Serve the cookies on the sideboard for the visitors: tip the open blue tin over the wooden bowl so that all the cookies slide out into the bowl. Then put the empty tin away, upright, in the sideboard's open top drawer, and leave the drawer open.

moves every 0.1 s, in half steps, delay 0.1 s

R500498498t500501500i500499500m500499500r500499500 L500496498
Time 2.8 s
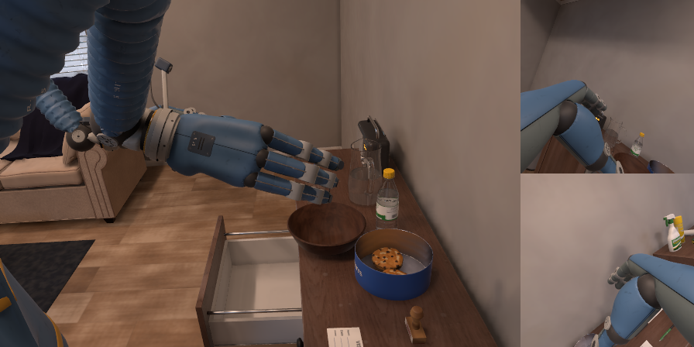C527 R505584422566556551566490425154t526483696i537667699m507668700r478668694e469485341 L436613529584545469451538422153t526517696i537333699m507332700r478331694e299516541

R505504503496498501500t500509502i500491501m500491500r500491500
R513516511489494505500t500511502i500488501m500488500r500488500
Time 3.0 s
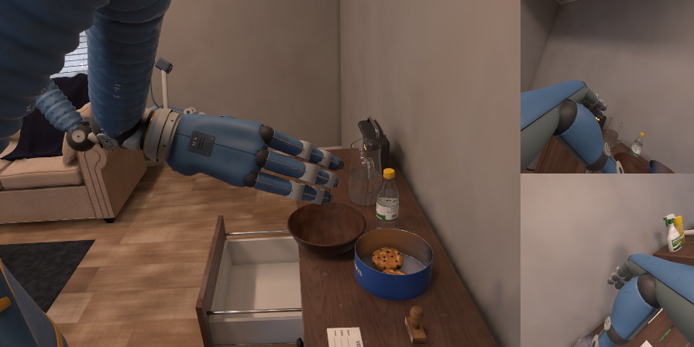C527 R505585422566556551566490425154t526484697i537666699m507667700r478668694e469485341 L436613529584545469451538422153t526517696i537333699m507332700r478331694e299516541

R523530521481490506500t500516501i500486501m500488500r500488500
R534544533473486508500t500512500i500488500m500488500r500488500
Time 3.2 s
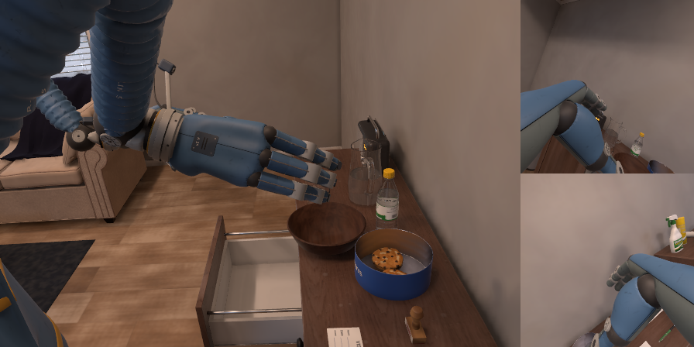C527 R505586423565558550567489426143t527490698i537658700m507660700r478660694e469485342 L436613529584544469451538422153t526517696i537333699m507332700r478331694e299516541

R540556542465482510500t500509500i500489500m500488500r500488500
R546562547462480513500t500511500i500489500m500488500r500488500
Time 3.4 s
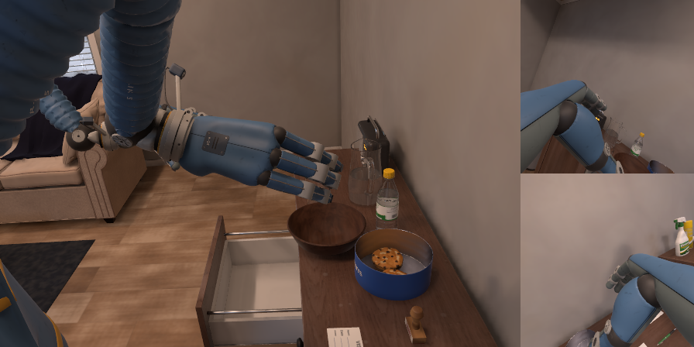C527 R509591426560564547571484431122t527501698i537648700m507651700r478651694e469486343 L436613529584545469451538422153t526517696i537333699m507332700r478331694e299516541

R546566551460480513500t500511500i500489500m500488500r500488500
R549566552460480513500t500510500i500489500m500488500r500488500
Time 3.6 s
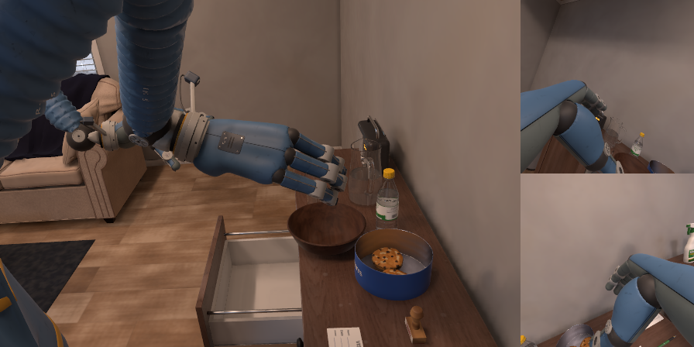C527 R513597430555572543575480437109t527507698i537641700m507643700r478643694e470487346 L436613529584545469451538422153t526517696i537333699m507332700r478331694e299516541

R549568552460478513500t500509500i500489500m500488500r500488500
R547570553460478513500t500509500i500488500m500488500r500488500
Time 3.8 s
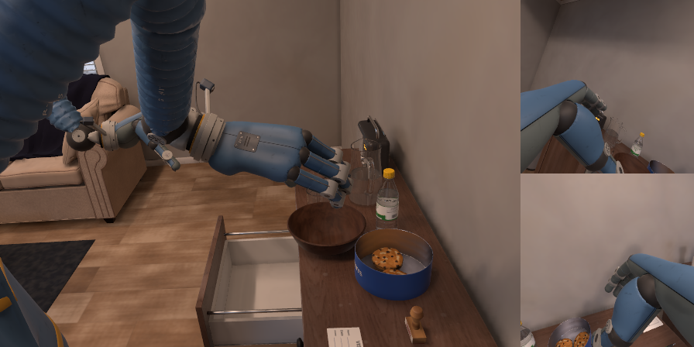C527 R517603435550579536579476444095t527513698i537634700m507635700r478635694e471489349 L436613529584545469451538422153t526517696i537333699m507332700r478331694e299516541

R547572553462478513500t500509500i500488500m500488500r500488500e518542562
R547572553462478513500t500509500i500488500m500488500r500488500e517548566
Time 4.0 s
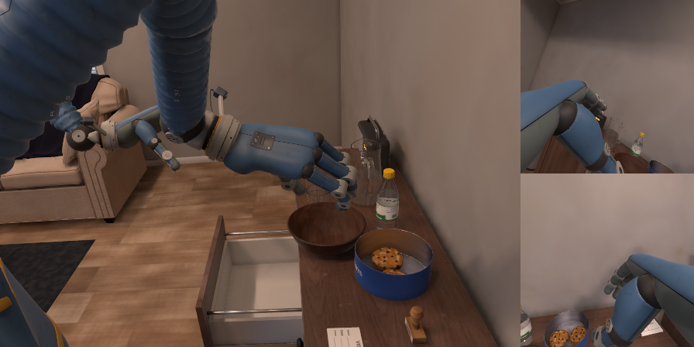C527 R520608438546583531583473450085t527518698i537628700m507629700r478630694e472491354 L436613529584545469451538422153t526517696i537333699m507332700r478331694e299516541

R547572555461478511500t500509500i500487500m500488500r500488500e516552570
R547574555461478511500t500510500i500494500m500489500r500489500
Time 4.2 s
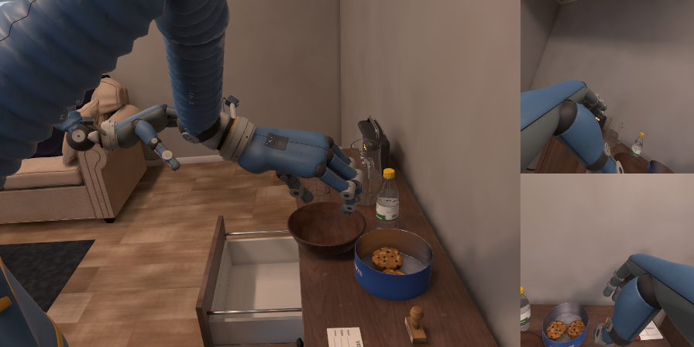C527 R524617443539590521587471461069t527524698i537618700m507620700r478620694e473494359 L436613529584545469451538422153t526517696i537333699m507332700r478331694e299516541

R547574555461478511500t500510500i500494500m500495500r500495500
R545576553462478513500t500511500m500496500r500497500
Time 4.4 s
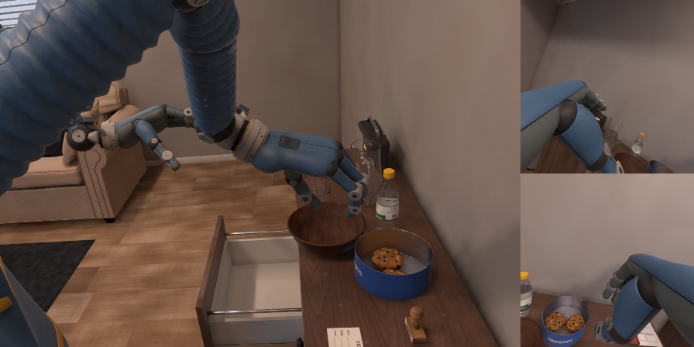C527 R528623448534593512591471470057t527530698i537613700m507613700r478613694e474498364 L436613529584545469451538422153t526517696i537333699m507332700r478331694e299516541

R545576551461478511500t500505499i500493499m500497499
R542578550463476510500t500503500i500499500m500498500
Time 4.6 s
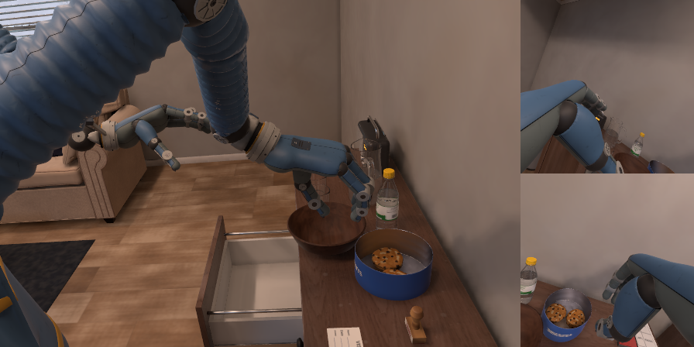C527 R532630452529596503594472479048t527537698i537611700m507611700r478612694e474502371 L436613529584545469451538422153t526517696i537333699m507332700r478331694e299516541

R540580548463476510500t500505499i500497500m500498500
R540582548463476510500t500502500i500502500m500501500
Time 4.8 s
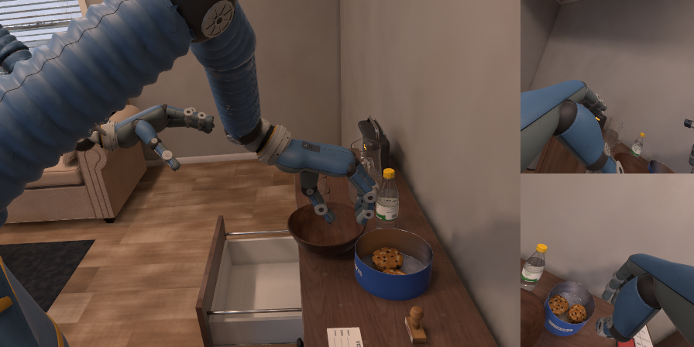C527 R535637456526596493596474488045t527538698i537609700m507610699r478611694e475508377 L436613529584545469451538422153t526517696i537333699m507332700r478331694e299516541

R537582547463476510500
R535584543463478510500m500501500
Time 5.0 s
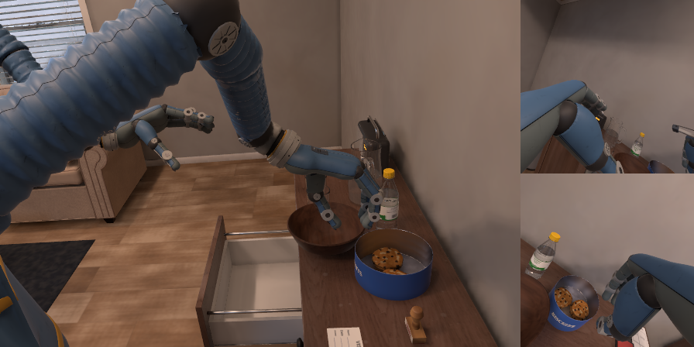C527 R539644459522596483597477497043t527541698i537609700m507610699r478611694e475514384 L436613529584545469451538422153t526517696i537333699m507332700r478331694e299516541

R529586538465478510500
R524586533467478508500
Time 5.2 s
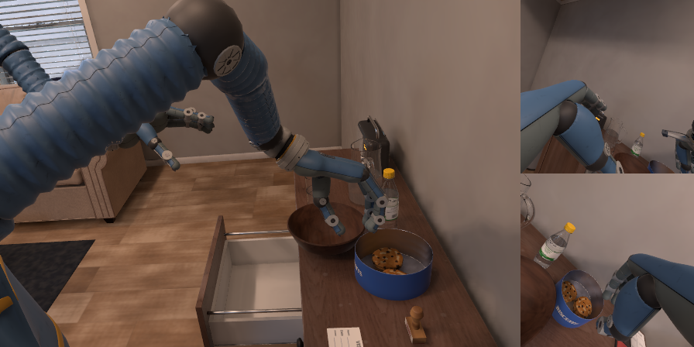C527 R542651462519594473598482505044t527540698i537610699m507611699r478611694e475522390 L436613529584545469451538422153t526517696i537333699m507332700r478331694e299516540

R518580525475482506500
R512570516484486502500
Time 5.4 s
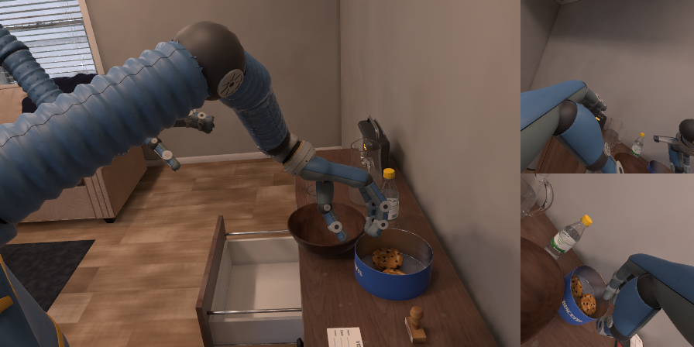C527 R544659465517592464598486512044t527540698i537610699m507611699r478611694e474531396 L436613529584545469451538422153t526517696i537333699m507332700r478331694e299516540

R506550507 L499496494
hold
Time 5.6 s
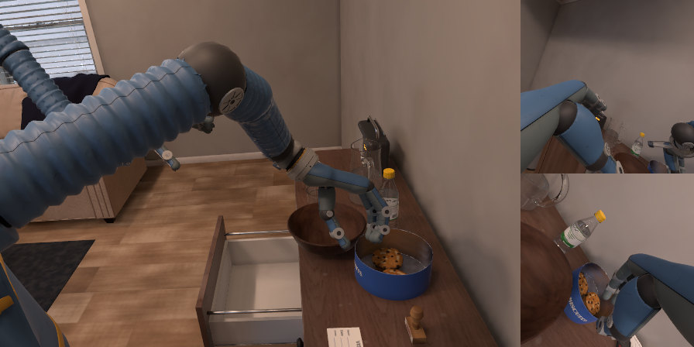C527 R545664466517590459598489516044t527540698i537610699m507610699r478611694e473538400 L436613529584545469451538422153t526517696i537333699m507332700r478331694e299516540

hold
hold
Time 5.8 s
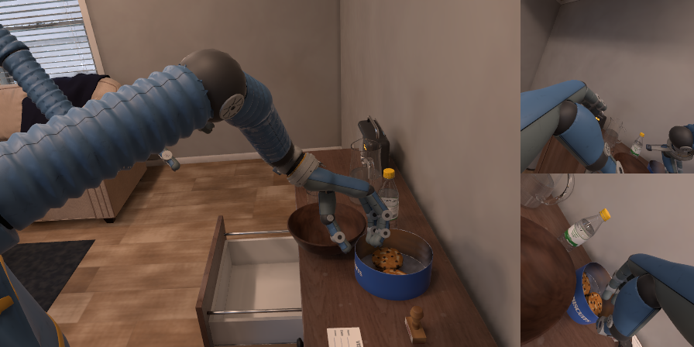C527 R545667466518590459598488517044t527540698i537610699m507610699r478611694e473541402 L436613529584544469451538422153t526517696i537333699m507332700r478331694e299516540

hold
hold
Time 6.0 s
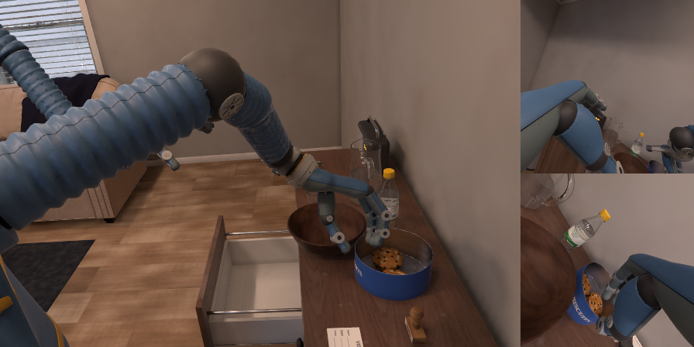C527 R545667466519590460598487518044t527540698i537610699m507610699r478611694e473541401 L436613529584544469451538422153t526517696i537333699m507332700r478331694e299516541

R500498498500500500500
hold
R497506497
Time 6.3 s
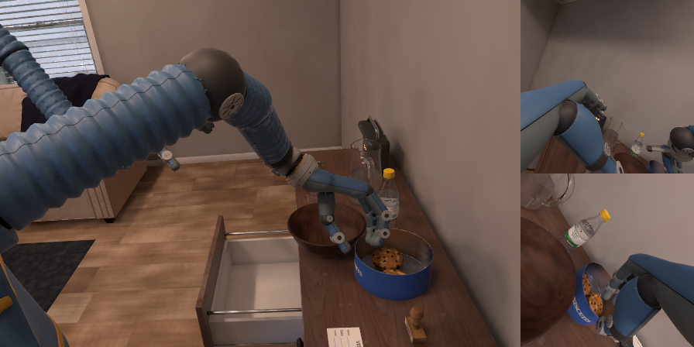C527 R545667467519590460598487518044t527540698i537610699m507610699r478611694e473541401 L436613529584544469451538422153t526517696i537333699m507332700r478331694e299516541

R493520497
R494542499
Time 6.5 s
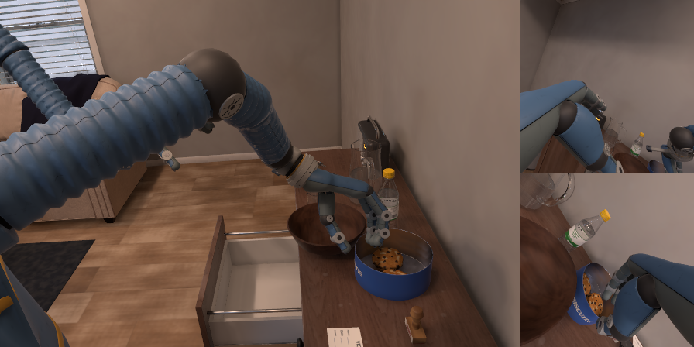C527 R545667467519590460598487518044t527540698i537610699m507610699r478611694e473541402 L436613529584544469451538422153t526517696i537333699m507332700r478331694e299516541

R494558499
R498568498
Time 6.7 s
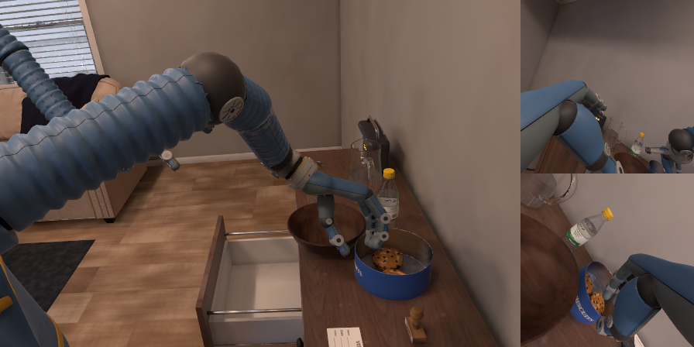C527 R544670467519590460598488518044t527540698i537610699m507610699r478611694e473543402 L436613529584544469451538422153t526517696i537333699m507332700r478331694e299516541

R499570496r500499500
R499564496t500504500i500496500m500495500r500495500
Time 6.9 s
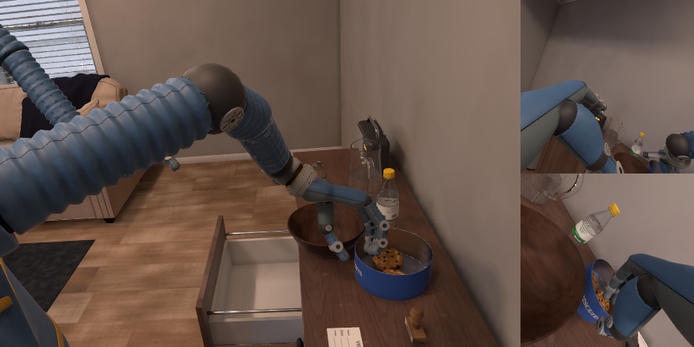C527 R544674467518590460598488518044t527540698i537610699m507610699r478611694e472548404 L436613529584544469451538422153t526517696i537333699m507332700r478331694e299516540

R497552497
R497534497t500504500i500496500m500495500r500495500
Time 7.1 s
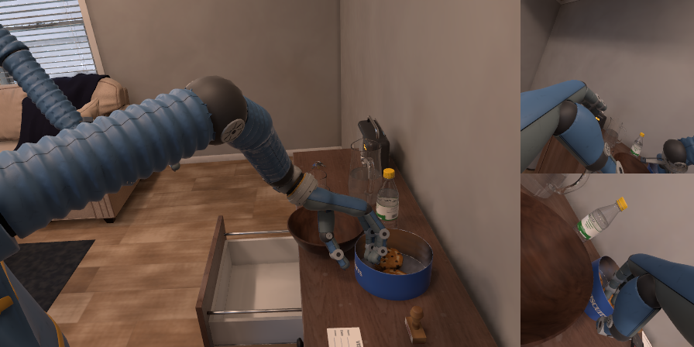C527 R544682467518590459598488517043t527541698i537609699m507610699r478610694e472553405 L436613529584545469451538422153t526517696i537333699m507332700r478331694e299516540

R497516497t499504500i500496500m500496500r500496500
Rt500502500i500499500m500499500
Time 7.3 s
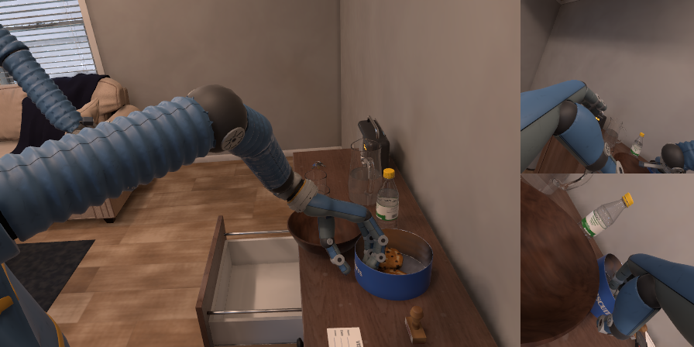C527 R544686467519590460598488518036t527544698i537606699m507606699r478606694e472556406 L436613529584544469451538422153t526517696i537333699m507332700r478331694e299516541

Rt500510498i500495499m500497499r500495500
Rt500504500i500496500m500495500r500495500
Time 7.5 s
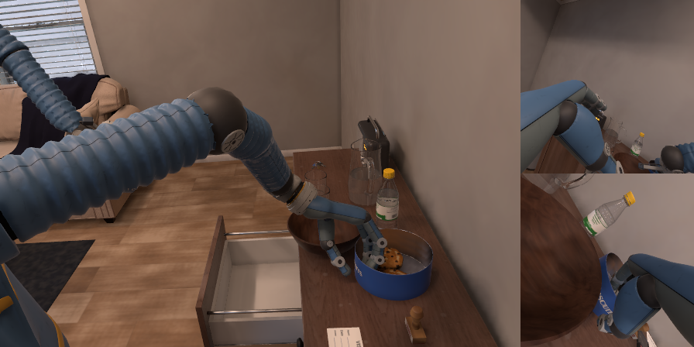C527 R544687467519590460598487518032t527546698i537604699m507604699r478604694e472557406 L436613529584544469451538422153t526517696i537333699m507332700r478331694e299516541

Rm500496500r500495500
Rt500500501i500498501m500496501r500495500
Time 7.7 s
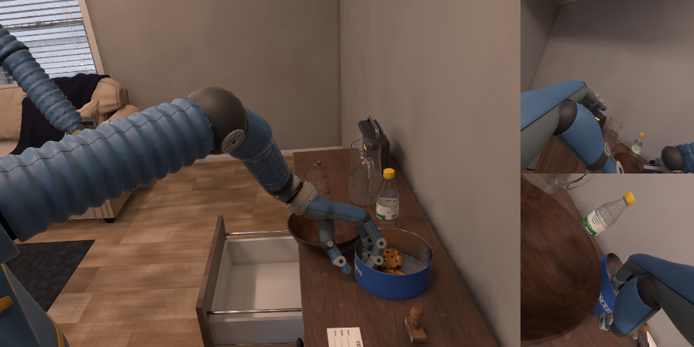C527 R544687467519590460598487518024t527551697i537601699m507602699r478601694e472556406 L436613529584544469451538422153t526517696i537333699m507332700r478331694e299516541

Rt500503500i500496500m500496500r500495500
Ri500495500m500495500r500500499
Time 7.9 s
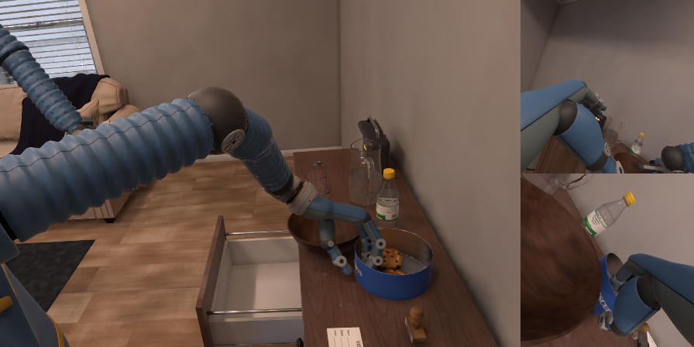C527 R544687467519590460598487518024t527550698i537600700m507599699r478599694e472556406 L436613529584544469451538422153t526517696i537333699m507332700r478331694e299516541

Rt500504500i500495500m500495500r500501499
Rt500503500i500495500m500495500
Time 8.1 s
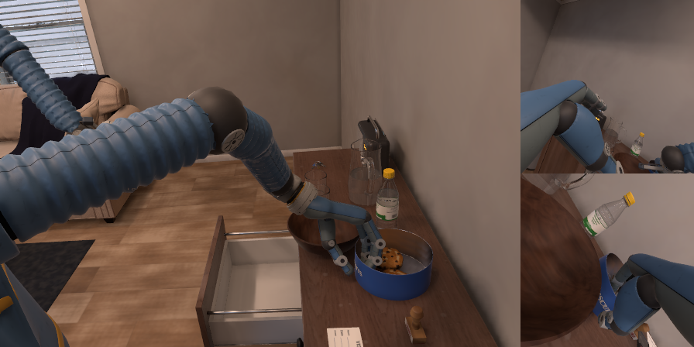C527 R544687467519590460598487518018t527552698i537597700m507596699r478598694e472556406 L436613529584544469451538422153t526517696i537333699m507332700r478331694e299516541

Rt500503500i500495500m500495500
Rt499504500i500495500m500495500
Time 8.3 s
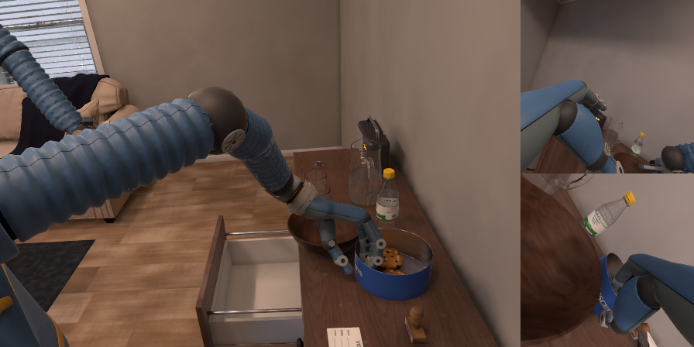C527 R544687467519590460598487518013t527554698i537594700m507593700r478599693e472556406 L436613529584544469451538422153t526517696i537333699m507332700r478331694e299516541

Ri500495500m499500500
Rt500503501i500497500m500501500
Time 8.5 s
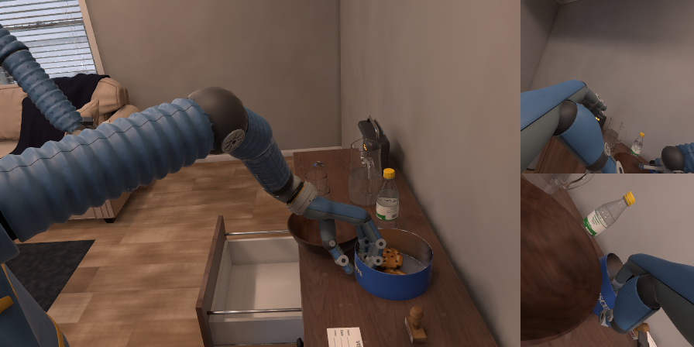C527 R544687467519590460598487518009t527556698i537591700m507591700r478599693e472556406 L436613529584544469451538422153t526517696i537333699m507332700r478331694e299516541

Rt500504500i500500499
Rt500504500i500500499r500501500
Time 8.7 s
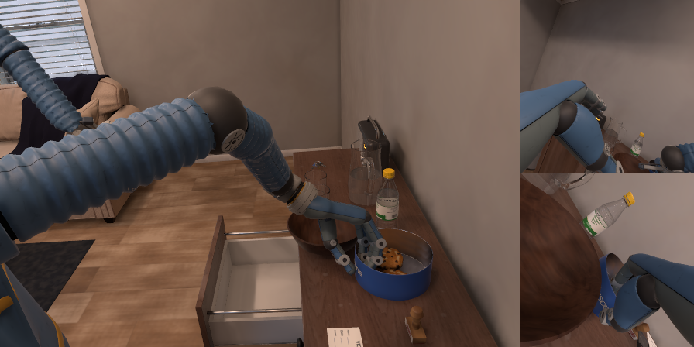C527 R544686467519590460598487518007t526558698i537590700m507592700r478599693e472556406 L436613529584544469451538422153t526517696i537333699m507332700r478331694e299516541

Rt500505500
Rt500505500i500499500
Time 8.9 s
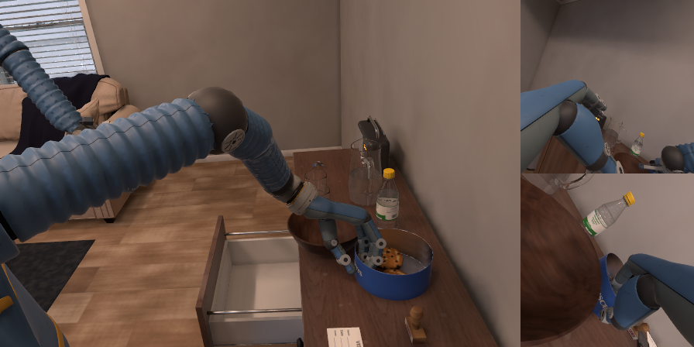C527 R544687467519590460598487518005t526561698i537591700m507592700r478599693e472556406 L436613529584544469451538422153t526517696i537333699m507332700r478331694e299516541

Rt500501499m500498499
Rt501510496i500493498m500495498r500499500
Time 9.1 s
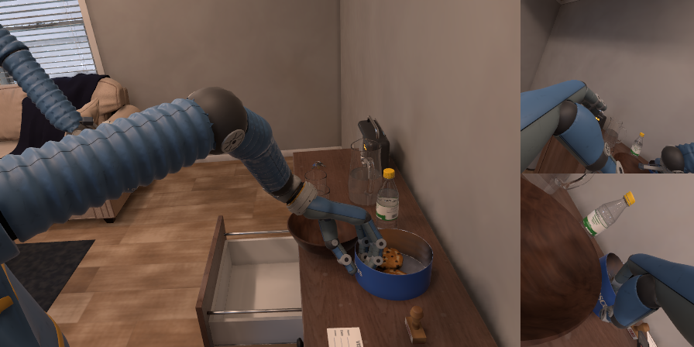C527 R544687467519590460598487518003t526562698i537591700m507592700r478600693e472556406 L436613529584544469451538422153t526517696i537333699m507332700r478331694e299516541

Rt502519492i500487495m500493497r500498499
Rt503524490i499485494m500492496r500497499
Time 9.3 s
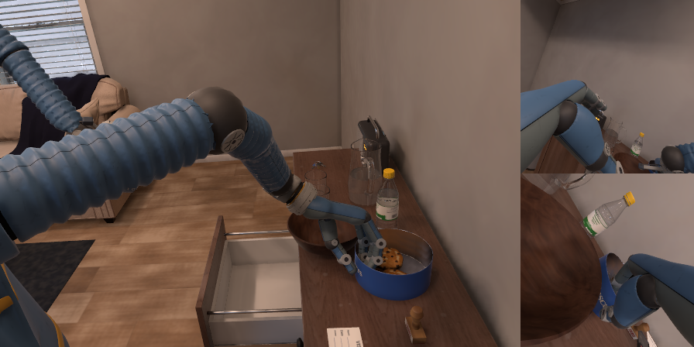C527 R544687467519590460598487518003t526563698i537591700m507592700r478600693e472556406 L436613529584544469451538422153t526517696i537333699m507332700r478331694e299516541

Rt502523491
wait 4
R499492496
R499490494
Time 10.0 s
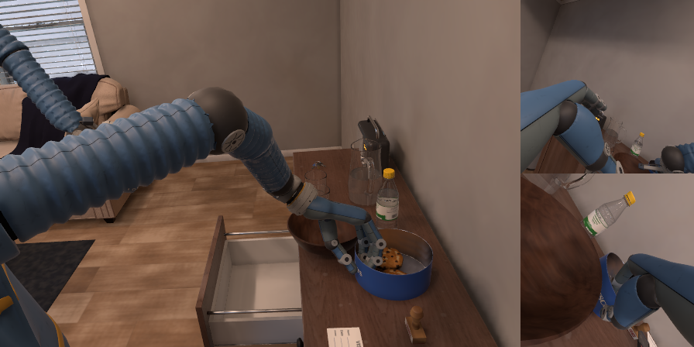C527 R544687467519590460598487518000t526565697i536590699m507590699r478599693e472556406 L436613529584544469451538422153t526517696i537333699m507332700r478331694e299516541

hold
hold
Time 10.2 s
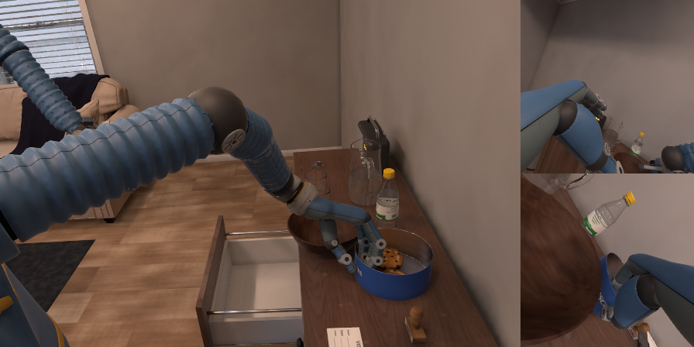C527 R544687467519590460598487518000t526565697i536590699m507590699r478599693e472556406 L436613529584544469451538422153t526517696i537333699m507332700r478331694e299516541

hold
hold
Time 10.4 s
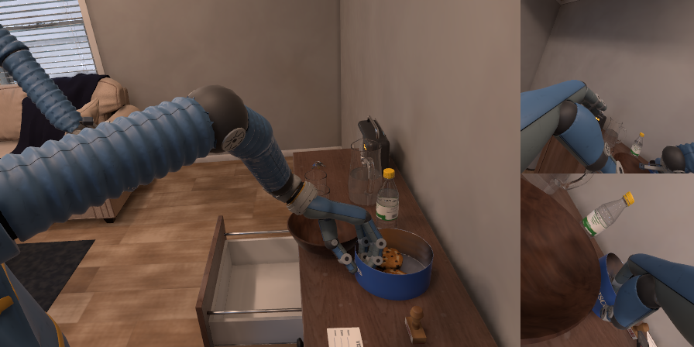C527 R544686467519590460598488518000t526565697i536589699m507590699r478599693e472556405 L436613529584544469451538422153t526517696i537333699m507332700r478331694e298516541

R498472492501500496500
R495446489502498491500
R494410485505498487500
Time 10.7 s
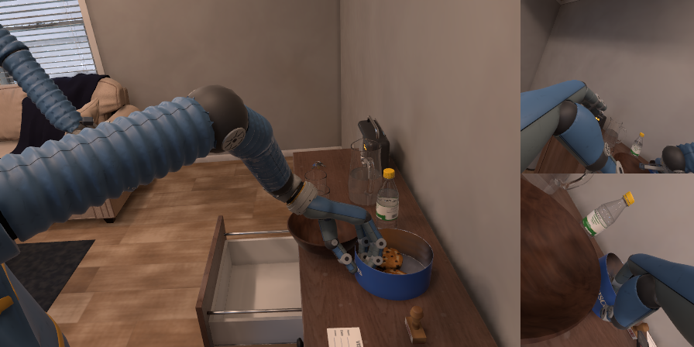C527 R544686466519590460598487518000t526565697i536589699m507591699r478599693e472555405 L436613529584544469451538422153t526517696i537333699m507332700r478331694e298516541

R490388484504498483500
R482374494504498481500
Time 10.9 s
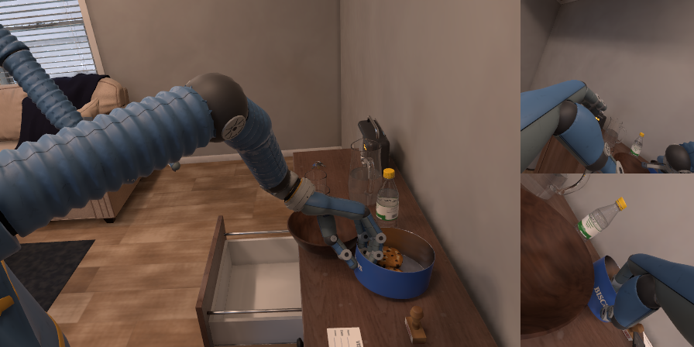C527 R544680466523590462597484519000t526565697i536590699m507591699r478601694e472549404 L436613529584544469451538422153t526517696i537333699m507332700r478331694e298516541

R470374511504498481500
R448402543
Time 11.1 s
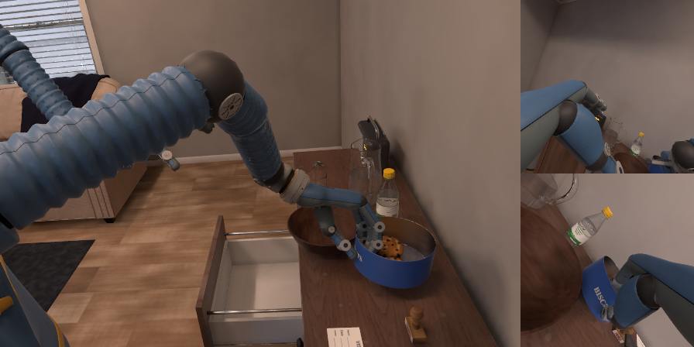C527 R543670465528589464596478520000t526565697i536590699m507591699r478601694e472539402 L436613529584544469451538422153t526517696i537333699m507332700r478331694e298516541

R429434574501500494500
R417460593504500499500
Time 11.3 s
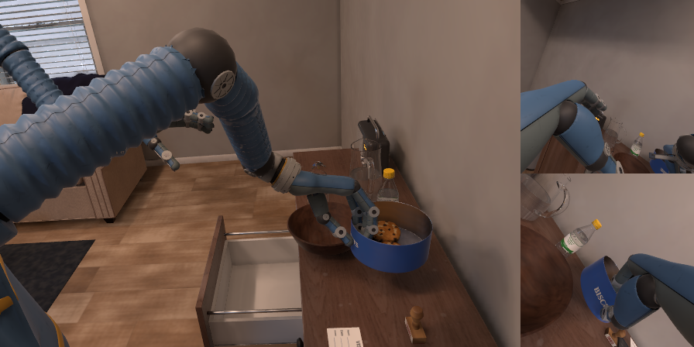C527 R540661467532588466594474520000t526565697i536590699m507591699r478601694e469532403 L436613529584544469451538422153t526517696i537333699m507332700r478331694e298516541

R414470602507500505500
R414470600516498509500
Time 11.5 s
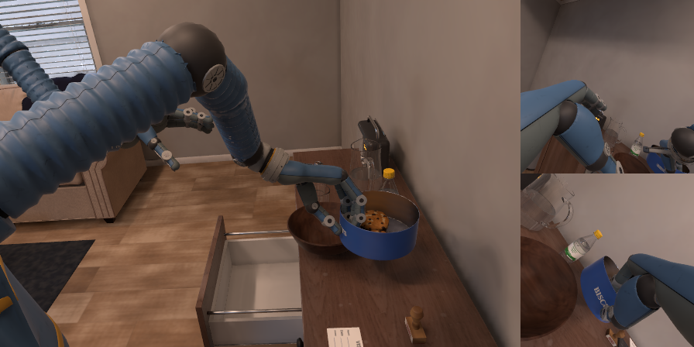C527 R533658475532589466594474520000t526565697i536590699m507591699r478601694e465532407 L436613529584544469451538422153t526517696i537333699m507332700r478331694e299516541

R417466597524496515500
R420460592531496520500t503521492r501495498
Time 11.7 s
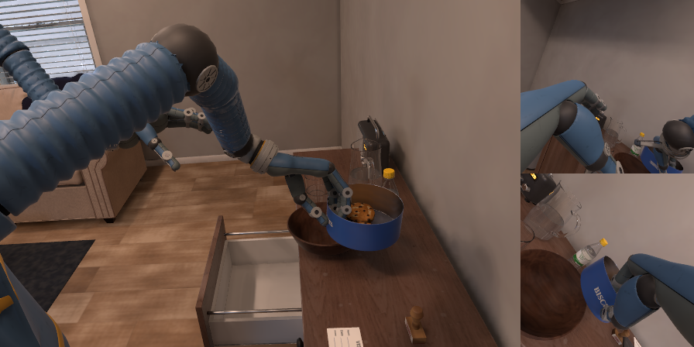C527 R526656484529591469595476519000t526565697i536590699m507591699r478601694e462532410 L436613529584544469451538422153t526517696i537333699m507332700r478331694e299516541

R426456589536494523500
R432456581538494524500
